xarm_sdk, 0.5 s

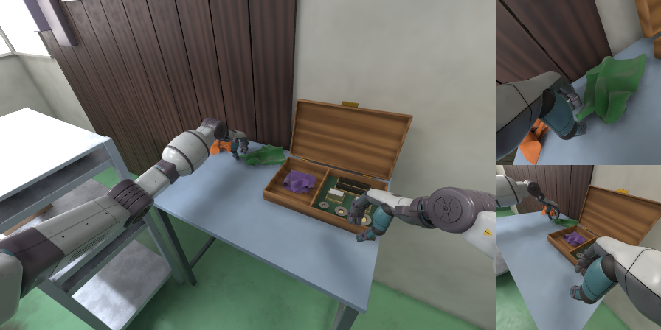R 710 -223 1012, -19 33 -93, 87 49 0, 34, tips 21 31 153, 30 85 154, 6 85 154. L 1022 377 877, 9 -1 -100, -100 0 -9, 38, tips 21 -29 153, 30 -87 155, 6 -87 154. Base. Camera 239 -205 1554, 65 45 -61, 52 -85 -8
right.set_servo_cartesian([709.8, -222.9, 1012.3, 179.9, -22.3, 119.4])
right.set_gripper_position(243)
right.move_thumb(21.4, 30.7, 153.0)
right.move_index(29.6, 85.1, 154.2)
right.move_middle(6.0, 85.1, 154.2)
left.set_servo_cartesian([1021.7, 376.6, 876.9, -174.7, -0.4, -90.1])
left.set_gripper_position(269)
left.move_thumb(21.2, -29.0, 152.9)
left.move_index(29.6, -87.2, 154.6)
left.move_middle(5.9, -87.1, 154.2)
base.move(0.0, 0.0, 0.0)

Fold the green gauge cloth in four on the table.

right.set_servo_cartesian([709.5, -222.5, 1012.6, 179.9, -22.3, 119.4])
right.set_gripper_position(244)
right.move_thumb(21.4, 30.8, 153.0)
right.move_index(29.6, 85.2, 154.2)
right.move_middle(6.0, 85.1, 154.3)
left.set_servo_cartesian([1021.7, 376.7, 873.3, -174.7, -0.4, -90.1])
left.set_gripper_position(271)
left.move_thumb(21.4, -29.4, 152.9)
left.move_index(29.6, -86.8, 154.6)
left.move_middle(5.9, -87.1, 154.1)
base.move(-0.1, 0.0, 0.0)
